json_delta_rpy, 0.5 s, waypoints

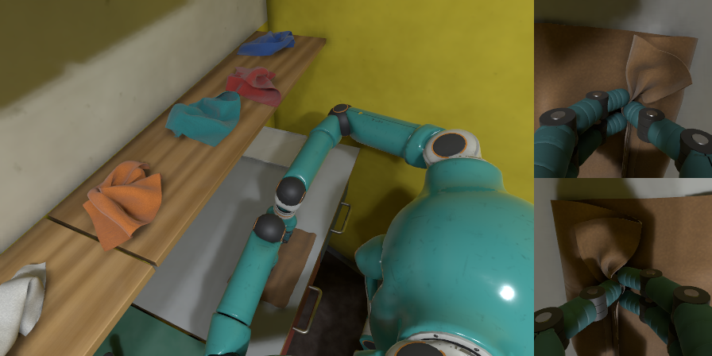R 438 -90 842, 24 1 -97, -97 0 -24, 0, tips 0 -10 145, 12 4 146, -12 4 147. L 443 31 843, 26 0 -97, 97 0 26, 0, tips 0 9 146, 12 -3 147, -12 -3 147. Base. Camera 173 393 1659, 34 -61 -71, -91 -42 -7

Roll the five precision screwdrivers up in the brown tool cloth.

{"right": {"position": {"x": 24.3, "y": -0.3, "z": -0.2}, "thumb": {"thumb_x": 0.0, "thumb_y": 6.2, "thumb_z": -2.4}, "index": {"index_x": 0.0, "index_y": -4.5, "index_z": -2.0}, "middle": {"middle_x": 0.0, "middle_y": -5.9, "middle_z": -2.5}}, "left": {"position": {"x": 23.5, "y": -0.2, "z": 0.1}, "thumb": {"thumb_x": 0.0, "thumb_y": -7.9, "thumb_z": -3.3}, "index": {"index_x": 0.0, "index_y": 7.1, "index_z": -3.3}, "middle": {"middle_x": 0.0, "middle_y": 6.1, "middle_z": -3.3}}, "base": {"forward": 0.2, "left": 0.0, "turn_left": 0.0}}
